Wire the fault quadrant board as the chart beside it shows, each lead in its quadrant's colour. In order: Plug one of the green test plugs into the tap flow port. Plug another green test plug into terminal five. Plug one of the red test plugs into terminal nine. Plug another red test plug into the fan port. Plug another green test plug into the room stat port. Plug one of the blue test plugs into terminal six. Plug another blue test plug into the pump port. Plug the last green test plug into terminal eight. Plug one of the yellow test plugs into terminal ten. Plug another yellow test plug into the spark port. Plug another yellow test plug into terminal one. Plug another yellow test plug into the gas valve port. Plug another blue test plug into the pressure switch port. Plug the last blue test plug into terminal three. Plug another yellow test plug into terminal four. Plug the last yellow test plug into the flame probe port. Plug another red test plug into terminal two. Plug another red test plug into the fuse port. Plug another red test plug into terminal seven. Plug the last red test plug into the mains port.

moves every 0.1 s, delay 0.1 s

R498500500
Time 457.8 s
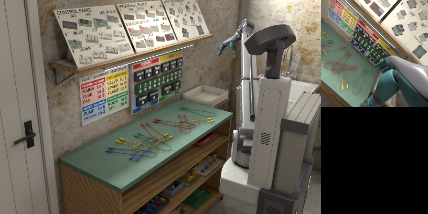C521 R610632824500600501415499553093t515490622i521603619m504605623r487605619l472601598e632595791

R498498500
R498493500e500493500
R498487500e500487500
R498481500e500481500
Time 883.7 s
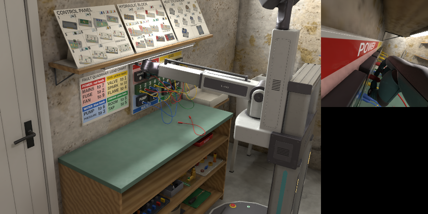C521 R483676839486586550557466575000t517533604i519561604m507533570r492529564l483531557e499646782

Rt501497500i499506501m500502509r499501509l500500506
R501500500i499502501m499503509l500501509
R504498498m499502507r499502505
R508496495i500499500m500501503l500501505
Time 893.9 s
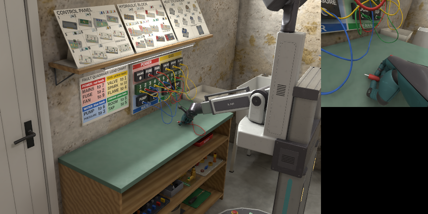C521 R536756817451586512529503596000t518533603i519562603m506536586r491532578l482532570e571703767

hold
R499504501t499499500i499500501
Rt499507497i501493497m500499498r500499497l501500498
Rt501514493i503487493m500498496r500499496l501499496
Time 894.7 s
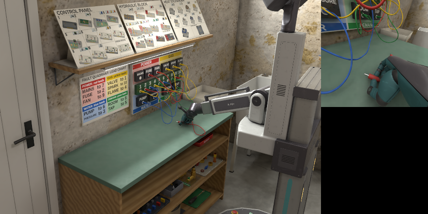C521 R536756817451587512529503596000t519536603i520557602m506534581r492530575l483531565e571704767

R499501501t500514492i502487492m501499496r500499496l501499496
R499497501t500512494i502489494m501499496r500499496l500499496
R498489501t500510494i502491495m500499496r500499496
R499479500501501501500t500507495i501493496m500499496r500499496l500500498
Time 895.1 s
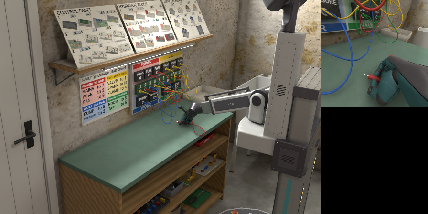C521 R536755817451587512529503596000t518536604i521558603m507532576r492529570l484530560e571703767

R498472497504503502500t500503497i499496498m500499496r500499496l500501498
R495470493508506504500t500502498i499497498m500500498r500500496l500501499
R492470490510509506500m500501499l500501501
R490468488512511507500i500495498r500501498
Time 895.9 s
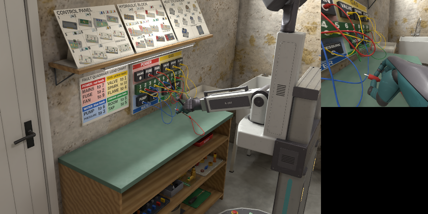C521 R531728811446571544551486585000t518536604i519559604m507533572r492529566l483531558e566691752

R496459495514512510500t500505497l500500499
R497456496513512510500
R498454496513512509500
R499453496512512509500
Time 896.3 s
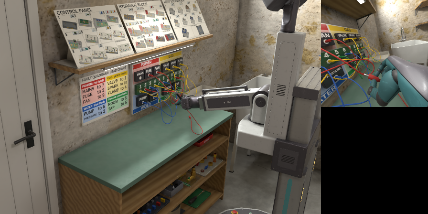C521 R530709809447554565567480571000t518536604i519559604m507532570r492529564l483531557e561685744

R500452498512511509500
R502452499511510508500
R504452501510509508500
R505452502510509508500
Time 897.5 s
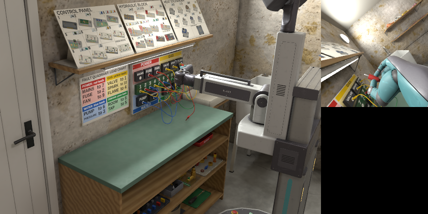C521 R535646806466512593592486536000t518536604i519559604m507532570r492529564l483531557e550651739

R496453485503505505500
R493455482503504505500
R491458478502504505500
R488461474501504505500
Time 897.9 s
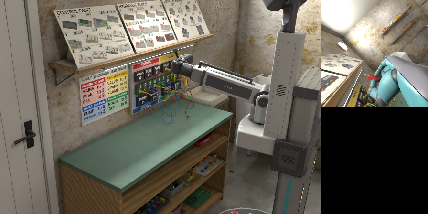C521 R533626798472506596595492529000t518536604i519559604m507532570r492529564l483531557e545636734

R485463471500504504500
R483468469500503504500
R485477476500502503500
R492490489
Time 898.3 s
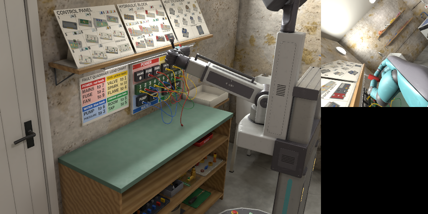C521 R527611785476505597597498524000t518536604i519559604m507532570r492529564l483531557e536622725

hold
R500500502t501503499i501495498l501500501
Rt501501499i501497498m500500502r499501500l501500503
Rm500501505r499501502l501500504
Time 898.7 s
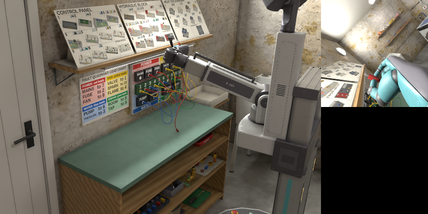C521 R526610784477505597597498524000t518536604i519559604m507532570r492529564l483531557e534620723

Rm500501506r499500503l501500505
R500501503r500500502
hold
R500500502m500500502r500500501l500500503
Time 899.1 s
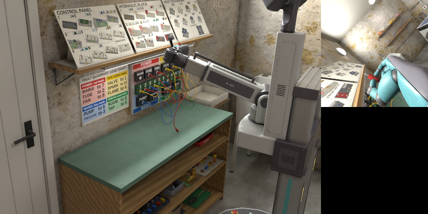C521 R526610784477504597597498524000t519535604i519559604m507533576r492529569l483531561e534620723

hold
hold
hold
hold
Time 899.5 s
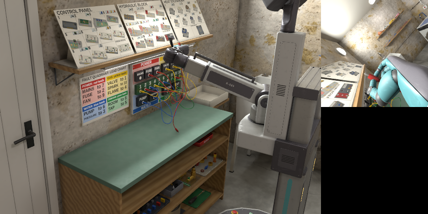C521 R526610784477504597597498524000t519535604i519559604m507533577r492529570l483531562e534620723

hold
hold
hold
R495496494499501501500
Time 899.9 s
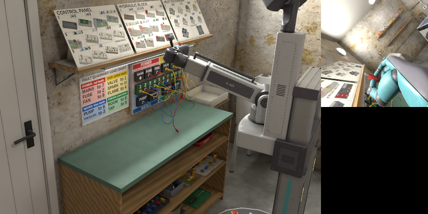C521 R526610784477504597597498524000t519535604i519559604m507533577r492529570l483531563e534620723

R493493489
R499502499496499498500
R509516515492496495500t499501499
R517527528488494493500
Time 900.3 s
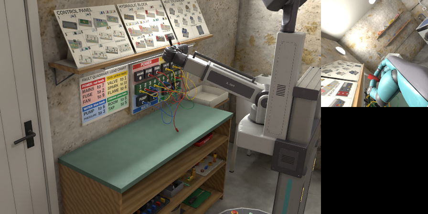C521 R526610782476509597597498524000t519535604i519559603m507533578r492529570l483531563e533618721

R521533533486492491500t499502499i500496498
R522535535485491491500m500500499r500500498l501500500
R522536536484491491500t500503498i501495498m500500498r500500497l501500499
R521536537484491491500t500504497m500500497r500500496l501500498
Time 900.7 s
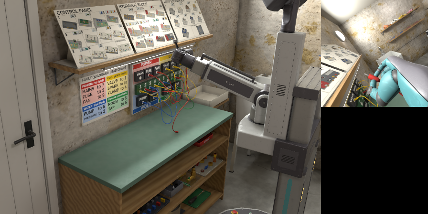C521 R534625795468531590593492536000t518535605i519559603m507533577r492529570l483531562e545622730

R522535536484491491500i501494497m500499496r500499496l501500497
R523535535484490491500t501505497m500499496r500500496l501500497
R524536535485490491500m500500496r500500496
R525537536485489492500m500500497
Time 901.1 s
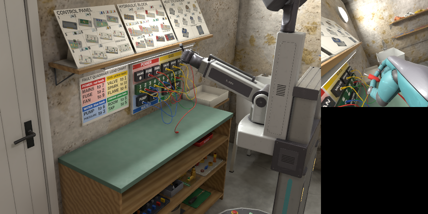C521 R543641810462554575586490550000t519536604i519558604m507532573r492529566l483531558e558626742

R525537535485489492500t500505497r499500497l500500499
R524537535485489492500
R523538534486488492500
R521539536486487492500
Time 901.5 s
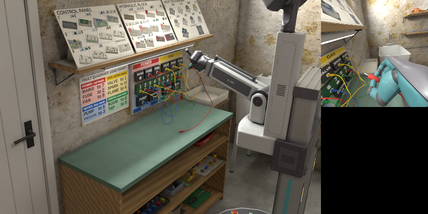C521 R553657823459572556576493565000t519536604i519558604m507533570r492529564l482531557e571631757

R517537537486488492500
R509537539488489493500
R501535540491491495500
R492533542495494497500
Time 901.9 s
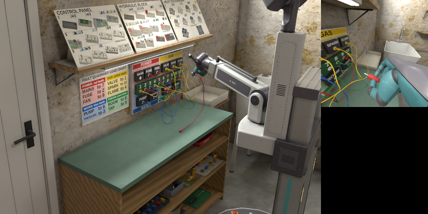C521 R559674838459584534563499578000t519536604i519558604m507532570r492529564l482531557e579637775

R485530543498497498500
R480529543
R479528542
R477525541
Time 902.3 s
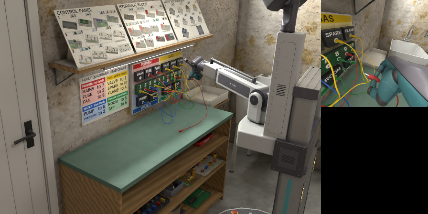C521 R553686855460587530560500580000t519536604i519558604m507532570r492529564l482531557e574646793

R475522540
R470516536
R466510531
R463507526
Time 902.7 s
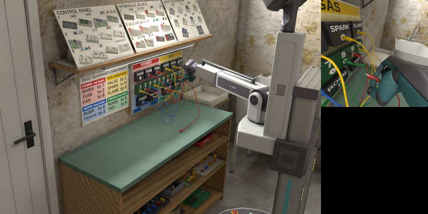C521 R542694871460587530560500580000t519536604i519558604m507532570r492529564l482531557e564653810

R464507523
R467510517
R472512512
R480510508t499505497r500500499
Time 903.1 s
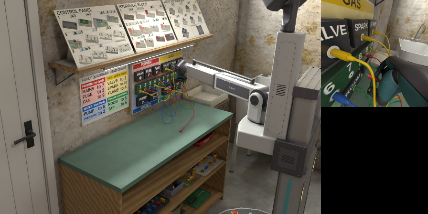C521 R528698880460587530560500580000t519536604i519558604m507532570r492529564l482531557e550656820

R487507504t499503498i501496498m500500501l501500501
Rt499502499i501497499m500500503r500501502l501500504
R498501501m500501505r500501503l501500505
Rm499501505r500501504
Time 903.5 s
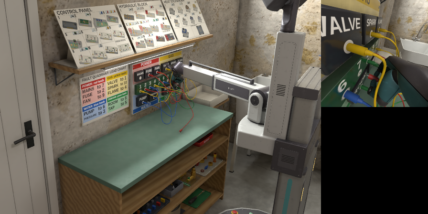C521 R523701881460586530560500580000t518536604i519559604m507532572r492529565l483531558e545659822

Rl501501504
hold
hold
R500500499m500500502r499500500
hold
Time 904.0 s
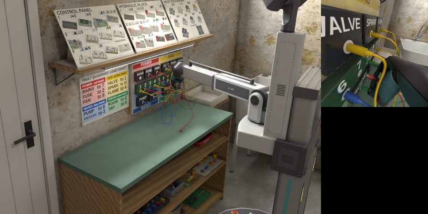C521 R523701881460586530560500580000t518535605i519559604m506533576r492530569l483531562e545659822

hold
R499499500
hold
R500500500
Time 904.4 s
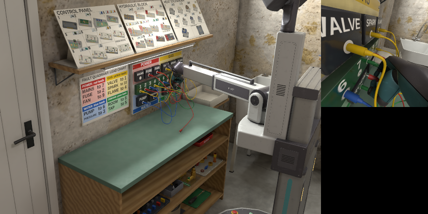C521 R523701881460586530560500580000t518535605i519559604m506533578r492530570l483531562e545659822

hold
hold
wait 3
R496500503499500499500
R492499505498500498500
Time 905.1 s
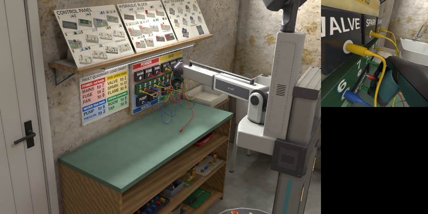C521 R523701881460586530560500580000t518535605i519559604m506533578r492530570l483531562e545659822

R492499505
R495500504
R497500503
R497500503
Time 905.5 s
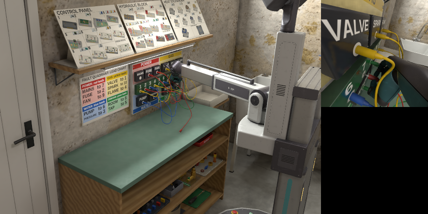C521 R521701883461588528560500580000t518535605i519559604m506533578r492530570l483531562e542658824

hold
R498500501t500503498i500495498m500500499
Rt501504498m500500498r500500498l501500500
Ri501495497m500500497r500499496l501500499
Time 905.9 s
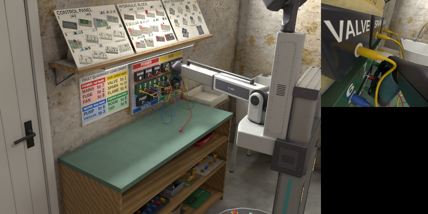C521 R520701883461588529560500580000t517536604i519559604m506533577r492530570l483531562e541658825

Rt501505497i501494496m500499496l501500497
R498500501t501506497i501493496m501499496r500499496l501500497
R497500502m501499496r500500496l501500497
Rr500500496
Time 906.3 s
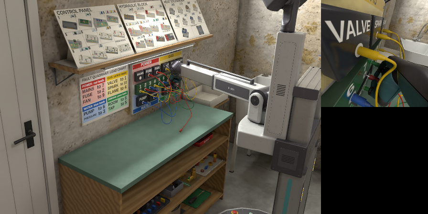C521 R520701883461588529560500580000t517536604i519558604m507532573r492529566l483531559e541658825

Rm500500498
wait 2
R498500500
R499500500
hold
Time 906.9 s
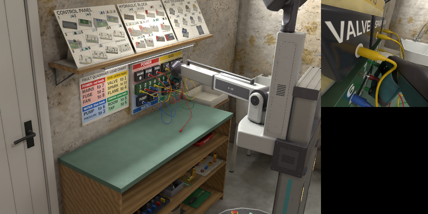C521 R520701883461587529560500580000t516536604i519558604m507532571r492529564l483531557e541658825

hold
R501500499
R503501497
R503502498t501505497i501494497m500500499
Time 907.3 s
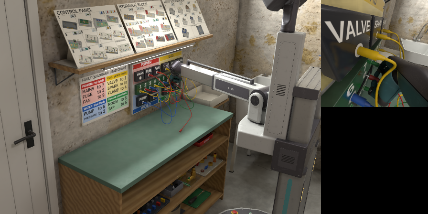C521 R520701883461587529560500580000t517536604i519558604m507532571r492529564l483531557e541658825

R502502500t501503498i501496498m500500501l501500501
R500502502m500500503r499501501l501500503
R498501502m500501505r499501503l501500504
R497500502m499501505r499500503l501500505
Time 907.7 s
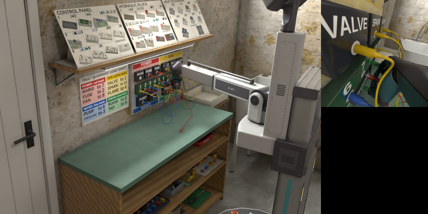C521 R521701883461588529560500580000t518536604i519558604m507532571r492529564l483531558e542659825

R497500502r500500502
R498500502
hold
Rm500500502r499500500l501501502
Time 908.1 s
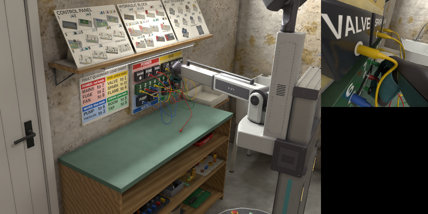C521 R520701884461588528560500580000t518536604i519559604m506533576r492529569l483531561e541659825

hold
Rt500504498
R497498501t500507496i501493496m500500499r500500498l501500500
R495496502t501509495i502490495m500500497r500500496l501500498
R493496502t502510494i502489494m500499496l501500497
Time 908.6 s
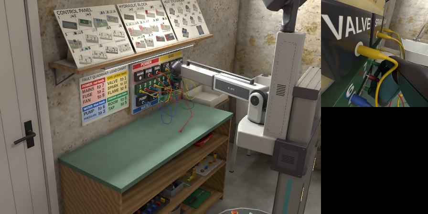C521 R520701884461588528560500580000t517536604i519558604m506533578r492530570l483531562e541659826

R491498503t502512493i502488492m500499496r500499496l501500497
R491499504t503514492i502487491m501500496r500500496l501500498
R491500504t503516490i503485489r500500496l501500498
R491500504t504517489i503484489m500500498
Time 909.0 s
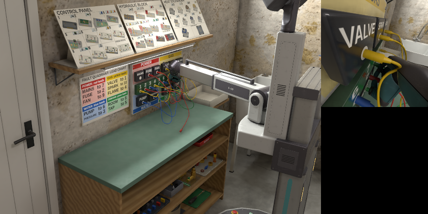C521 R518700885461588529560500580000t516536604i520557603m507532573r492529566l483531558e539658827

R491501503t505519487i504483488
Rt505519487m500500499
R492501502
hold
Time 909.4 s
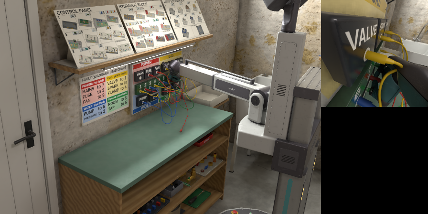C521 R517700885461587529560500580000t515537604i519557603m507533571r492529564l483531557e538658827

hold
R497501499
R499501498t503513491i502489493m500500503r500500502l500500502
R500501498t502503497i500500499m499501505r499500503l500501509
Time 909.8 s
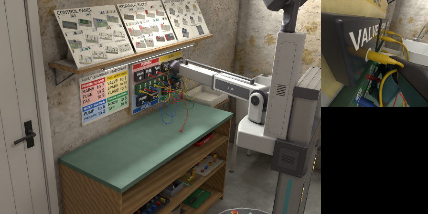C521 R517700885460587529560501580000t516537604i519557603m507533570r492529564l483531557e538658827

Rt500494500i498508502m499501513r499501508
Rt500492501i497509502m499502512l500501511
Rt500491501i498508502m500501507l500501507
Rt500494501i499504501m500501503r500501503l500501505
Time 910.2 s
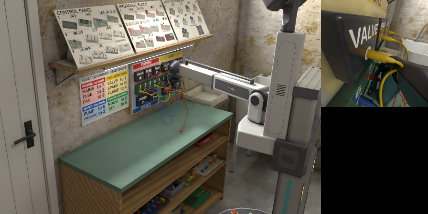C521 R517700885461587529560501580001t517532604i518563604m506534582r492530572l482531565e538658826

Rt500495499i500500501m500501503r500501503
R498500499i500499500r500501503
Rm500501502r500500502
Rt501493501i500502500m500501501
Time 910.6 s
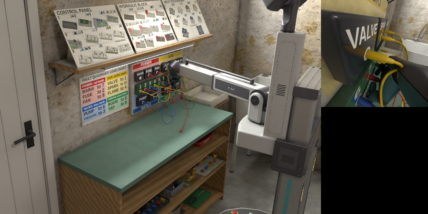C521 R517700885461587528560501580006t517530603i518567606m506535586r492531577l481532570e538658827

R501498497t500489501i499505500
R506497494t500485502i499508500
R514494489t499484502
R522491484t498485501
